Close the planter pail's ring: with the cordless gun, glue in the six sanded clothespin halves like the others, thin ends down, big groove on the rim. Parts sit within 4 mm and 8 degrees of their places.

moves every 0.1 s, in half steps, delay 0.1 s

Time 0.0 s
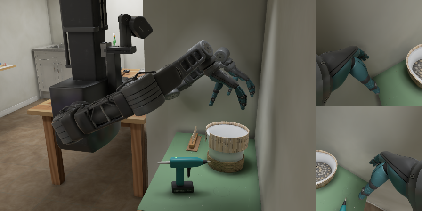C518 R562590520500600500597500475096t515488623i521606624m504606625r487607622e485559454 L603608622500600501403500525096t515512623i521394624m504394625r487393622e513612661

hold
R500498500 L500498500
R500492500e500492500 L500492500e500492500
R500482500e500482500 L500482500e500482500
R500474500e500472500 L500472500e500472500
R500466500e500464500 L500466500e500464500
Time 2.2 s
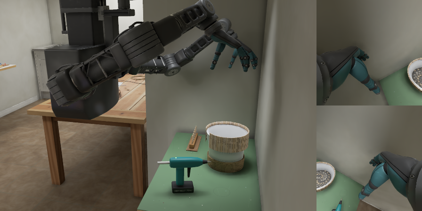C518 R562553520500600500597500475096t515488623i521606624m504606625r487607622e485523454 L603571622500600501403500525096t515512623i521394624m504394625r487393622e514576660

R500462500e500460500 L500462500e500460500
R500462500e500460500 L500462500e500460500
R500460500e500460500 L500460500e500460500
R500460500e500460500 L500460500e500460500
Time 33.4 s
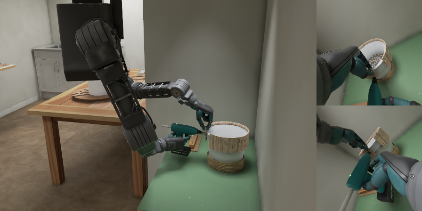C518 R524651585535508593594504465035t514514624i514584626m506545563r490543556e480599478 L552637578510600501401510511000t515461624i516446625m507456565r490458557e451601635

R488508513499502496500 L496492501501500506500
R490506510499502496500 L496486501501498506500
R492506510 L496480501501498506500
R493504507500500498500 L498464498501500504500
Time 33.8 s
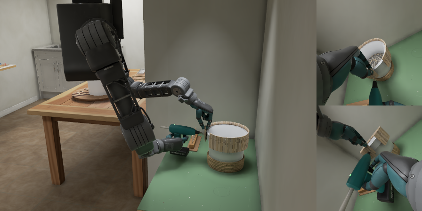C518 R522653587536509593593501463035t515514624i514584626m506545563r490543556e478600481 L552635578507600501401506510000t515461624i516446625m507456563r490458556e452601635

L500446500500500502500
L502436500500494502500
L504438499501486504500
L508452498499478504500
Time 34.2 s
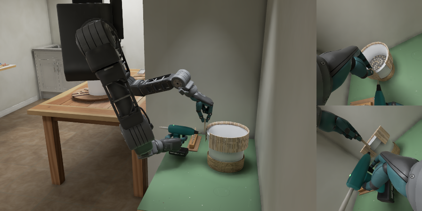C518 R521654588536508593593500463035t515514624i514584626m506545563r490543556e477600483 L551625578505600502400504508000t515461624i516446625m507456563r490458556e455600634

L510468500497470505500
L511480502497468505500e522500469
L510484500499472504500e527494484
L508486500500478502500e527492494
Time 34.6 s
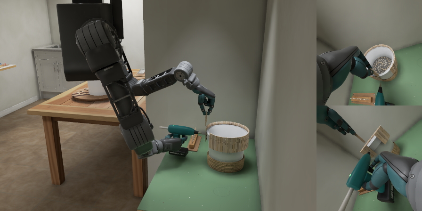C518 R521654588536509593593500463035t515514624i514584626m506545563r490543556e477600483 L553617578501600500401501489000t515461624i516446625m507456563r490458556e459601628

R500498500 L508486500500482502500e524492497
L506492501500486502500e521494502
L504494499498490502500e517494505
hold
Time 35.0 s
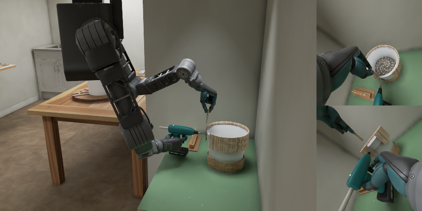C518 R521654588536509593593500463035t515514624i514584626m506545563r490543556e477600483 L554615578500600500403500475000t515461624i516446625m507456563r490458556e465599627

hold
hold
hold
hold
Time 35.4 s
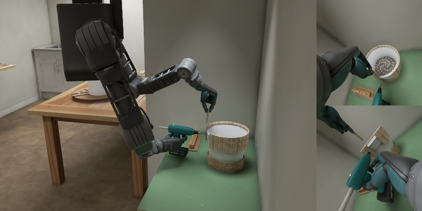C518 R521654588536509593593500463035t515514624i514584626m506545563r490543556e478600483 L554614578499600499404499473000t515461624i516446625m507456563r490458556e466599627

hold
hold
hold
hold
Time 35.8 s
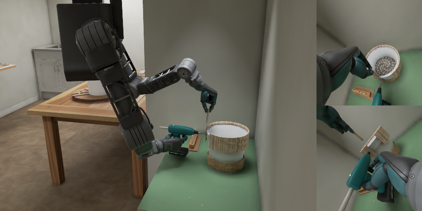C518 R521654588536509593593500463035t515514624i514584626m506545563r490543556e478600483 L554614578499600499404499473000t515461624i516446625m507456563r490458556e466599627

R507496496
R513494495
R517494493
R517496493 L502500502
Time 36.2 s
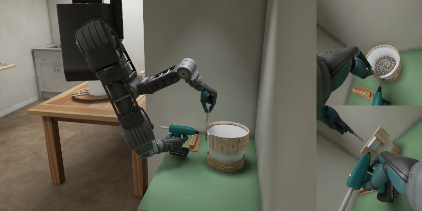C518 R522653588537509593593500463035t515514624i514584626m506545563r490543556e478600482 L554614578499600499404499473000t515461624i516446625m507456563r490458556e466599627

R517496493
R515494493
hold
hold
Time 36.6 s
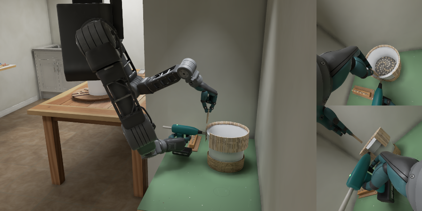C518 R525653586536509593593500463035t515514624i514584626m506545563r490543556e480599480 L554614578499600499404499473000t515461624i516446625m507456563r490458556e466599627

hold
hold
hold
hold
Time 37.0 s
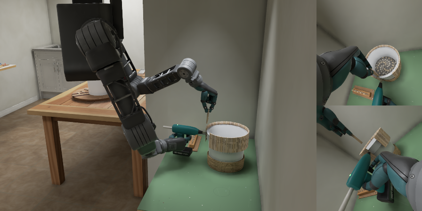C518 R525653586536509593593500463035t515514624i514584626m506545563r490543556e480599480 L554614578499600499404499473000t515461624i516446625m507456563r490458556e466599627

hold
hold
Rt503518497i502484499m500500501
Rt504527494i503475496
